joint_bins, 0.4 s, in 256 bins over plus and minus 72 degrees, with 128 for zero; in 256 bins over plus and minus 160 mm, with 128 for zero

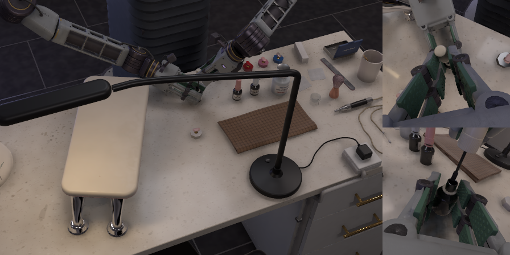R joints 67 57 -111 116 -52 -23 -61, 533 -63 790, 64 70 -32, 74 -68 0, 29. L joints 68 19 -70 74 101 -91 98, 551 -45 881, -40 -41 -82, -72 70 0, 16. Torso joints 291. Camera 1794 -678 2183, -60 29 -74, 40 92 3

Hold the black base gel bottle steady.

128 128 128 127 128 128 128 0 125 127 127 124 126 130 124 0 128
